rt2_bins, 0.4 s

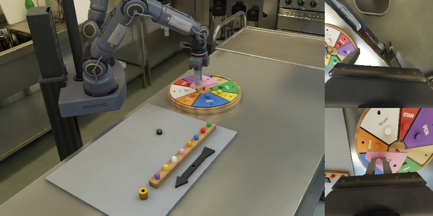R 494 -261 960, -1 0 -100, 57 82 -1, 20. L 413 113 1078, 0 0 -100, 0 100 0, 110. Base. Camera 147 -1597 1666, 11 85 -52, 98 -17 -6

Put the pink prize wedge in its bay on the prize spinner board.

0 179 184 124 128 129 155 254 128 128 128 128 128 128 0 128 128 128
